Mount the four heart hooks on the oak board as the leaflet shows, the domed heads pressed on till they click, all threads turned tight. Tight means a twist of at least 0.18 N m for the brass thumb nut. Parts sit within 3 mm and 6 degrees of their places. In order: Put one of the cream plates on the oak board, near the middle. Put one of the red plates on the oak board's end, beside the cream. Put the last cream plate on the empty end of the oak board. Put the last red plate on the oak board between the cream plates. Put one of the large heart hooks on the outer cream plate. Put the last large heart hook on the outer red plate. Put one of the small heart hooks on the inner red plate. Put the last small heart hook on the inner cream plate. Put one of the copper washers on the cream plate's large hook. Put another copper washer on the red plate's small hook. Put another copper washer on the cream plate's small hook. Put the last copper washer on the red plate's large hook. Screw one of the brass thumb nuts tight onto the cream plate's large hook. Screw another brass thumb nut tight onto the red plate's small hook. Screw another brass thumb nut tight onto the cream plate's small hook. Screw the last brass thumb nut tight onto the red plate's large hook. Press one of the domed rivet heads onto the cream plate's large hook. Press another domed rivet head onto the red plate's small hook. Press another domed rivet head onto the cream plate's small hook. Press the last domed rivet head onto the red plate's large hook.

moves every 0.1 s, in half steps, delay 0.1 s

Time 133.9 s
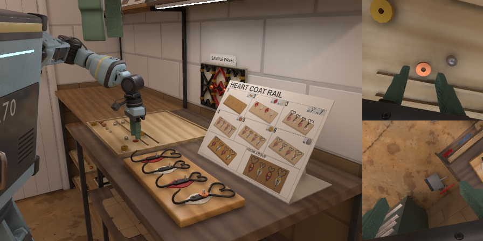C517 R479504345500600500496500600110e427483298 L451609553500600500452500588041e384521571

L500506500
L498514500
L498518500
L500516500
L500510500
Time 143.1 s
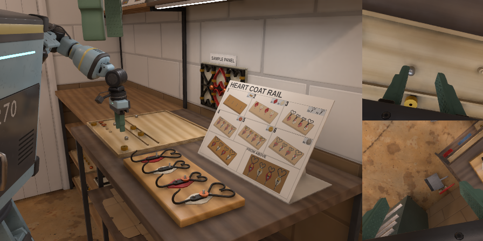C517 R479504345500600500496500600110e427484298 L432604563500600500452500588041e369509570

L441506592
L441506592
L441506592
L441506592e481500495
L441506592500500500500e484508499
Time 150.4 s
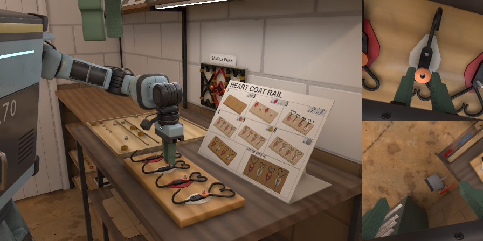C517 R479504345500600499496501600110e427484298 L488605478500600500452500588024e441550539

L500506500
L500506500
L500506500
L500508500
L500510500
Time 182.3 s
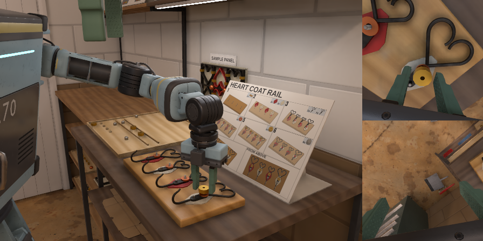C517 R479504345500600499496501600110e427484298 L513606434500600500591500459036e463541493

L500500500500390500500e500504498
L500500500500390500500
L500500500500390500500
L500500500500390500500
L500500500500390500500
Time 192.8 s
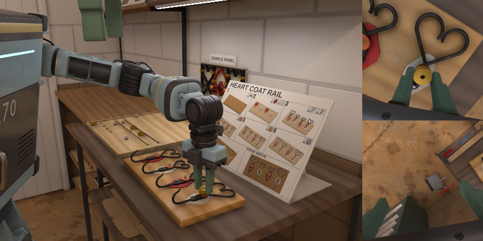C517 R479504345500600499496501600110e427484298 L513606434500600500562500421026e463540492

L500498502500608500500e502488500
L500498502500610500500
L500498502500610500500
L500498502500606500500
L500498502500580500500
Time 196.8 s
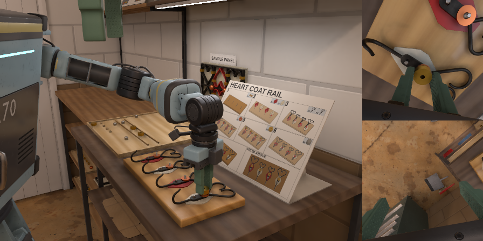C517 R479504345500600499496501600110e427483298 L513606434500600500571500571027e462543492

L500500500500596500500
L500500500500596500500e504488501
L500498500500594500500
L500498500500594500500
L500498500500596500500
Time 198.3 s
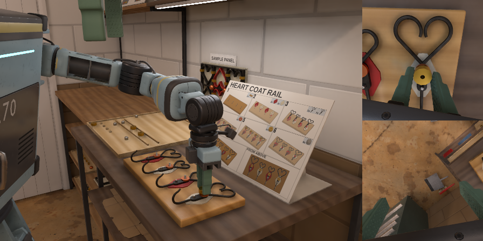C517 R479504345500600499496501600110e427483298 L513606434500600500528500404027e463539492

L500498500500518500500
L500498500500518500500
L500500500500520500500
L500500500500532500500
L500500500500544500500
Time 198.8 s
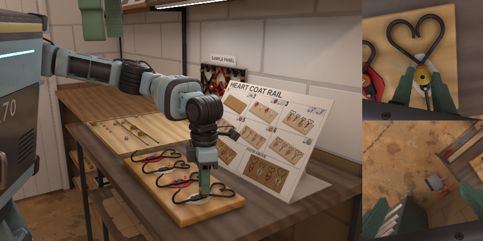C517 R479504345500600499496501600110e427483298 L513606434500600500509500400026e463539492

R500500500 L500500500500498500500
hold
hold
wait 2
L500500500500506500500
L500500500500514500500
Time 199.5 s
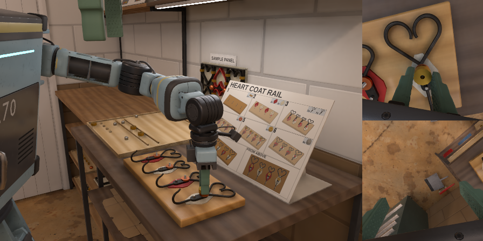C517 R479504345500600499496501600110e427483298 L513606434500600500505500400026e463539492

L500500500500516500500
L500500500500514500500
L500500500500510500500
L500500500500508500500
hold
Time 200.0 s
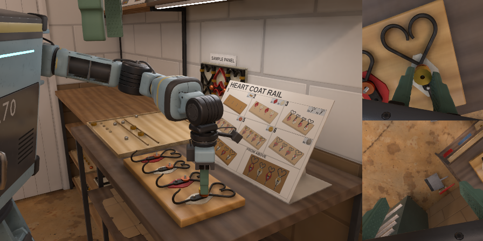C517 R479504345500600499496501600110e427483298 L513606434500600500495500400026e463539492

hold
L500500500500502500511
hold
hold
hold
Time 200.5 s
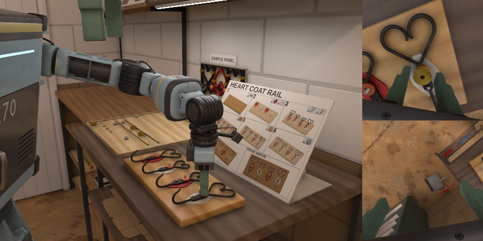C517 R479504345500600499496501600110e427483298 L513606434500600500493500400037e463539492

L498496502
L496480509
L491464520500496500505
L479466551500478500500
L466478579500456500500e487488596
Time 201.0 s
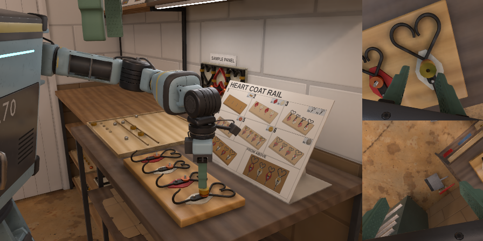C517 R479504345500600500496500600110e427483298 L511600437501600500496500400042e463537496

L461490597500434500500e476494606
L457498601500420502500e466502604
L457502599500416502500e459506599
L457504599500416502500e454506594
L457504599498416502500e447504591
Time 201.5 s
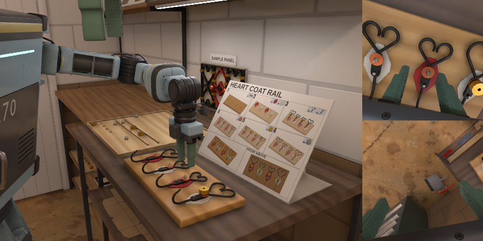C517 R479504345500600500496500600110e427483298 L500598464501600500560500420042e456536523

L457502597500416500500
L457502597500416500500
L459504597500416502500
L459502599500416502500
L457504599500416500500
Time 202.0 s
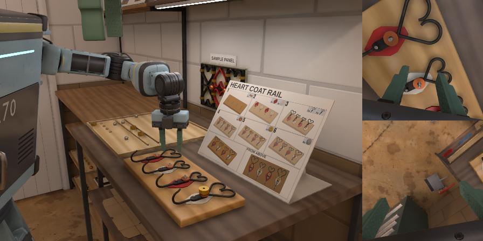C517 R479504345500600500496500600110e427483298 L489599491500600500599500487042e440537546

L457504597500416500500
L459504597500416502500e424480552
L459504597500416502500
L459506599500416500500
L457510597500416500500
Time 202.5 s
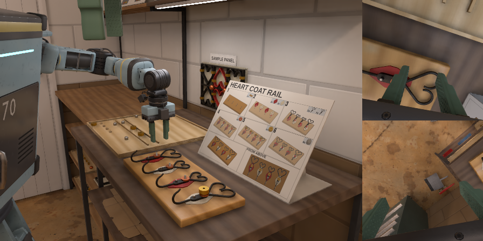C517 R479504345500600500496500600110e427483298 L477600518500600500578500563042e418533562

L459508597500416500500
L459506597500416500500
L459506599500416500500
L457508597500418500500
L457508597500418500500
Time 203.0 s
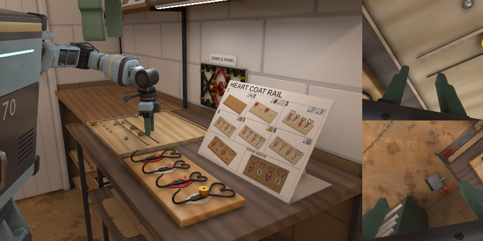C517 R479504345500600500496500600110e427483298 L465602545500600500508500600042e397527570

L459508597500420500500
L462508594500428500500
L468512573500458500500
L478514549500484500500
L488510524
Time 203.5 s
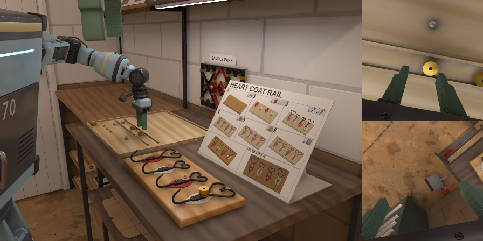C517 R479504345500600500496500600110e427483298 L455605568500600500452500588042e384521571

L497504507
hold
hold
L498514500
L496526499
L498530498
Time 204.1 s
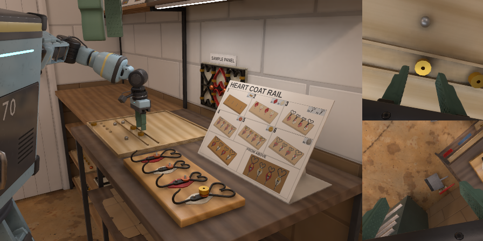C517 R479504345500600499496500600110e427483298 L454607570500600500451500587042e384521571

L500528500
L500518500
L500506500
L500502500
L500502500500500500474
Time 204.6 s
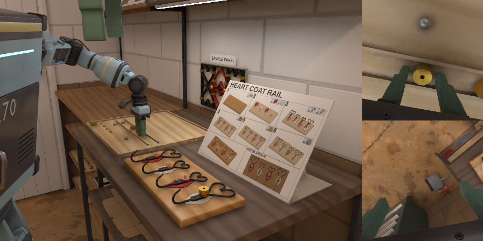C517 R479504345500600499496501600110e427483298 L454612570500600500451500587042e385523571

hold
hold
hold
hold
hold
L506488487
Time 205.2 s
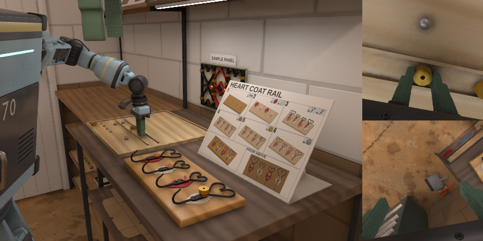C517 R479504345500600499496501600110e427483298 L454613570500600500451500587026e385523571

L515478471500498500500
L531478446500488500500
L543482423500478500500
L547488414500472500500
L549492412500470500500e557520492
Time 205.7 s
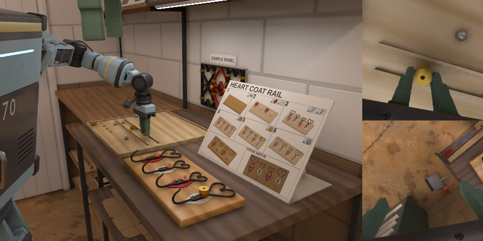C517 R479504345500600499496501600110e427483298 L460608559500600500444500583026e389525571

L549492410500468500500e565524486
L551490411500468500500e566528482
L547492410498468500500e567526478
L547494410500468500500e570524473
L549492412500468500500e572524469
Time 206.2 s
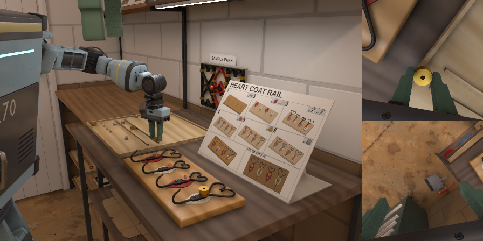C517 R479504345500600499496501600110e427483298 L475606532500600500420500560026e407532567

L549492412500468500500e573524464
L547496410500468500500e572522459
L547492410500468498500
L544492409500468498500
L538496408500468500500
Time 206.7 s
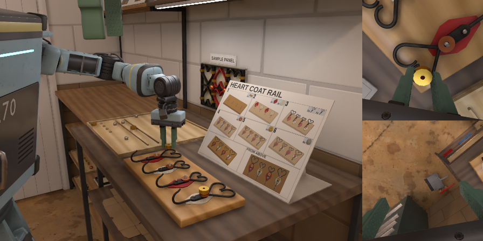C517 R479504345500600499496501600110e427483298 L487604510500600500407500536026e427538556

L534492404500468500500
L527492402500468498500
L521494401500468498500e556510437
L517496401500468500500e553508433
L512498400500470500500e548512430
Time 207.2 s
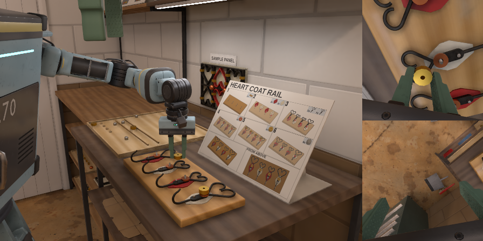C517 R479504345500600499496501600110e427483298 L496603480500600500400500503026e443543540

L511500404500472500500e540512432
L509498425500482498500
L505498448500492498500
L501500473
L501500492
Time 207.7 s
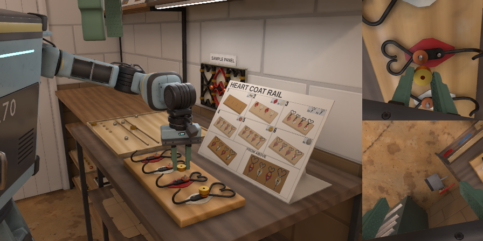C517 R479504345500600499496501600110e427483298 L498602461500600500401500485026e453545524

hold
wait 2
L502500498
L505500493
L506502491
L507502493
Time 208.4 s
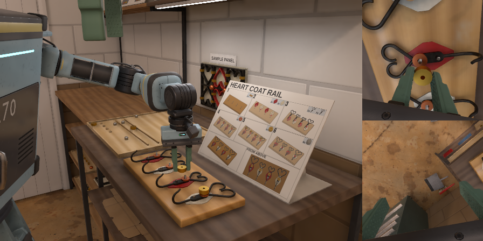C517 R479504345500600499496501600110e427483298 L499603459500600500401500485026e454545522

L507502493
L507500493
L507500493
L505502493
L503504495
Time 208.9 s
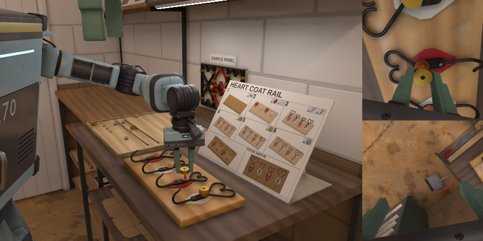C517 R479504345500600499496501600110e427483298 L500603457500600500401500485026e455546519

hold
L500504500
L500506500
L500506500
L500506500
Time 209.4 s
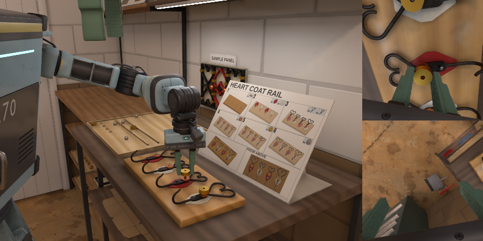C517 R479504345500600499496501600110e427483298 L501604456500600500401500485026e455546518

hold
L500504500
L500504500
hold
hold
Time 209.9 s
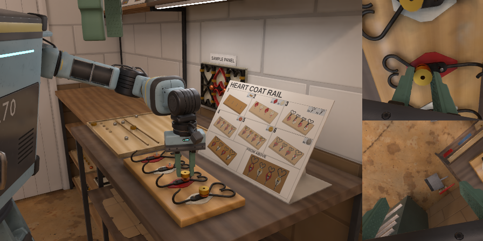C517 R479504345500600499496501600110e427483298 L501605456500600500401500485026e455547518

L500504500500514500500
L500504500500536500500
L500504500500566502500
L500504500500594502500e506484501
L500504500500606500500
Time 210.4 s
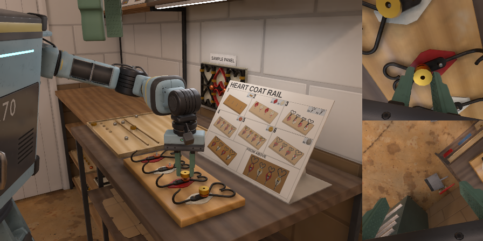C517 R479504345500600499496501600110e427483298 L501605456500600500401500512026e455546518

L500504500500608500500
L500504500500610502500
L500504500500610502500e504484499
L500504500500608500500
L500502500500608500500
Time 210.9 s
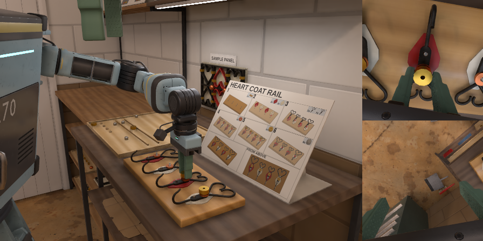C517 R479504345500600499496501600110e427483298 L501605456500600500468500595026e457542519

L498502500500610502500e504488499
L498502500500610502500
L498502500500608500500
L498502500500608500500e504488499
L498502500500608502500
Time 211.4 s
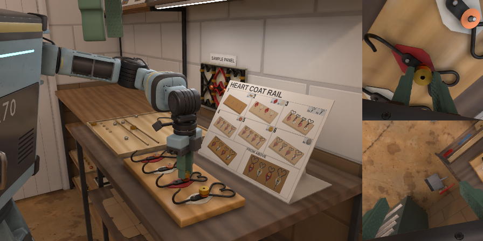C517 R479504345500600499496501600110e427483298 L501606456500600500565500576026e457539519

L498502500500608502500
L498502500500608500500e502490500
L498502502500608500500
L498502502500608502500
L498502502500608500500e504490499
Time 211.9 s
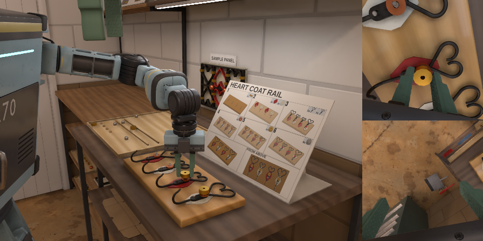C517 R479504345500600500496500600110e427483298 L501606456500600500599500483026e458536519

L498502502500608500500
L498502502502608500500
L500502502500608500500
L500502502500608502500e502490500
L500502502500608500500
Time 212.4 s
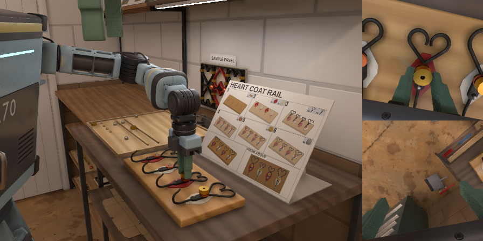C517 R479504345500600499496501600110e427483298 L500606456500600500537500407026e458534519

L500502502500608500500
L500502502500608500500
L500502502500602500500e502490498
L500502502500578500500
L500502502500548500500
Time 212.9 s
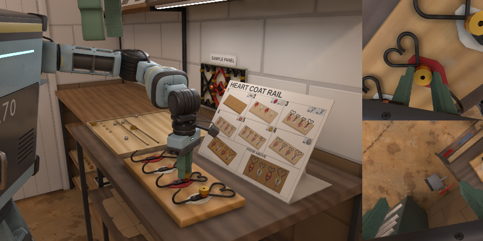C517 R479504345500600500496500600110e427483298 L500606456500600500443500418026e459532519

L500502502500524500500
hold
hold
L502500500500484500510
L502498500500462500500
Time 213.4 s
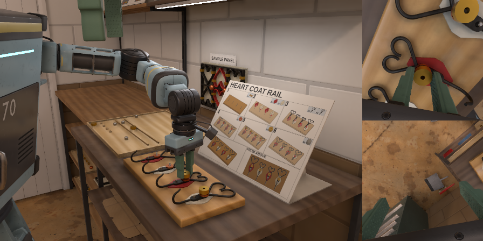C517 R479504345500600500496500600110e427483298 L501606456500600500432500427026e459532519

L502498500500432500500
L500498500502406500500e500502500
L500500500502394500500
L500500498500390500500
L500500500500390498500e498504500
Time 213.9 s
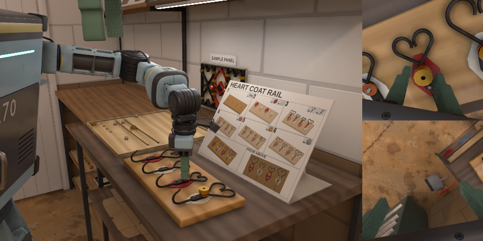C517 R479504345500600499496501600110e427483298 L501605456500600500503500400036e459533518

L500502500500392498500
L500500500500392500500
L498502500500392502500e500506500
L500500500500390500500
L500500500500390500500
